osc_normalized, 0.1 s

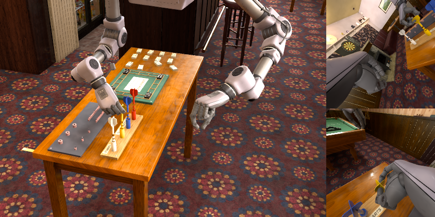R 272 -51 137, -42 30 -85, 76 64 -15, 2, tips 15 32 108, 22 54 109, 5 44 71, -11 40 63, -27 38 57. L 350 301 213, 43 -6 -90, -55 78 -31, 12, tips 15 -33 124, 22 -61 125, 5 -60 125, -11 -40 66, -27 -38 59. Base. Camera 1405 571 940, -79 -31 -52, -38 93 2

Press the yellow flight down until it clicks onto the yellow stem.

[0.000, 0.000, 0.000, 0.000, 0.000, 0.000, 1.00, 0.003, 0.008, 0.000, 0.000, 0.000, 0.000, 0.000, 0.000, -0.014, 0.000, 0.006, -0.008, 0.000, 0.000, 0.000, 0.000, 0.000, 0.000, 0.000, 0.000, 0.000, 0.74, 0.000, 0.000, 0.000, 0.000, 0.000, 0.000, 0.000, 0.000, 0.000, 0.000, 0.000, 0.000, 0.000, 0.000, 0.000, 0.000, 0.000, 0.000]
